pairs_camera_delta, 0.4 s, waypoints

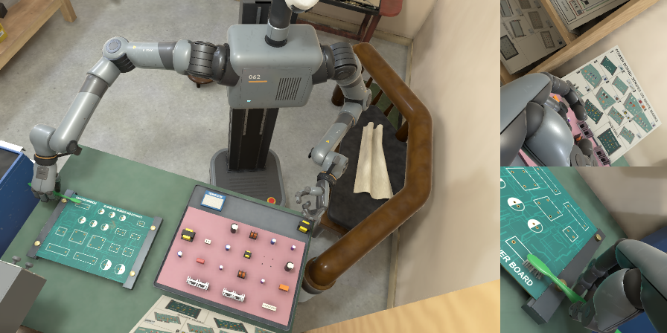R -673 92 1162, -22 47 86, -12 86 -50, 7, tips 18 34 123, 25 59 125, 6 57 124, -13 54 121. L 156 134 1077, -93 27 -25, -33 -91 24, 12, tips 17 -27 107, 26 -66 109, 6 -44 75, -13 -40 67. Base. Camera 1164, 8 -49 -87

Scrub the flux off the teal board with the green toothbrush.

R: position x=+54 y=+24 z=-14 rotation rx=-1.1 ry=+2.7 rz=-1.6 grip=-7 thumb thumb_x=+1 thumb_y=+28 thumb_z=-12 index index_x=-1 index_y=-18 index_z=-7 middle middle_x=+0 middle_y=-7 middle_z=-3 ring ring_x=+0 ring_y=-3 ring_z=-2 | L: position x=+0 y=+0 z=+0 grip=+1 thumb thumb_x=+0 thumb_y=+0 thumb_z=+0 index index_x=+0 index_y=+0 index_z=+0 middle middle_x=+0 middle_y=+0 middle_z=-1 ring ring_x=+0 ring_y=+1 ring_z=+0 | base forward=+0 left=+0 turn_left=-0.1
